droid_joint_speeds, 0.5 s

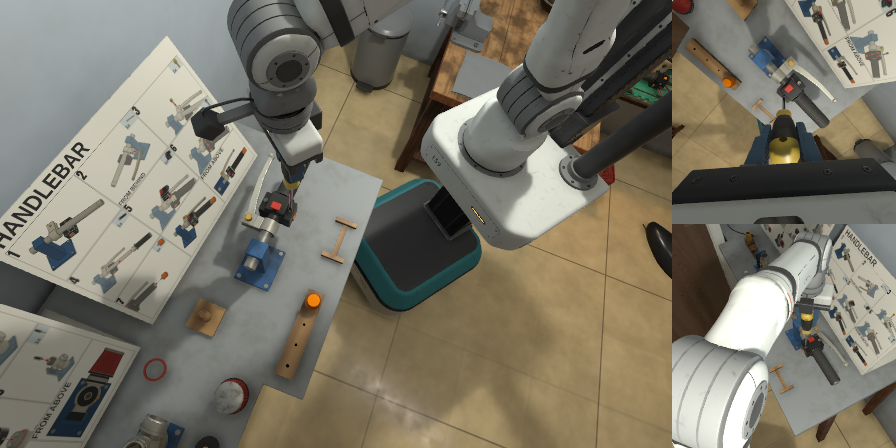R joints 9 18 99 0 67 172, 542 -74 276, -8 1 -100, -1 -100 -1, 31. Torso joints 497. Camera 685 174 745, -30 -26 -92, -85 52 13

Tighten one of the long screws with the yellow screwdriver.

[0.00, -0.02, -0.02, 0.00, 0.04, -0.06, 1.00, 0.000]
